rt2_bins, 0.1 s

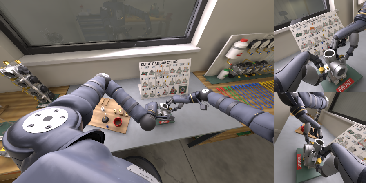R 520 27 83, -30 20 -93, -11 96 24, 18, tips 15 30 124, 23 63 125, 5 63 125, -9 41 57, -22 41 51. L 452 101 84, 37 -18 -91, -82 -52 -23, 21, tips 18 -29 124, 24 -64 125, 6 -65 125, -10 -41 57, -22 -41 52. Base. Head 32 48. Camera 117 42 631, 56 36 -74, 54 -84 0

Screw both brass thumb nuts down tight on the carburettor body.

0 128 128 128 128 128 129 206 128 128 128 128 128 128 128 128 128 128 128 128 128 128 128 128 128 128 128 128 130 193 128 128 128 128 128 128 128 128 128 128 128 128 128 128 129 128 128 128 128 128
